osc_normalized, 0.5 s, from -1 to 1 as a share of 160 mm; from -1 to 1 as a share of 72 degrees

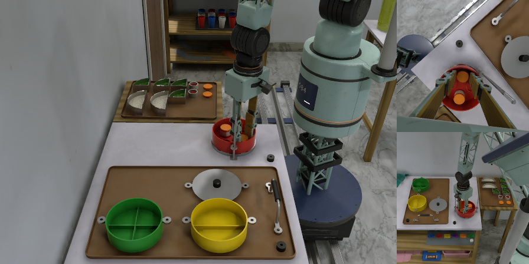R 531 198 63, 0 0 -100, 95 32 0, 46. Base. Camera 1088 1148 867, -31 -75 -59, -92 38 0

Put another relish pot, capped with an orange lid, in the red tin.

[0.272, -0.291, 0.295, 0.003, 0.002, -0.242, 0.48, 0.000, 0.000, 0.000]
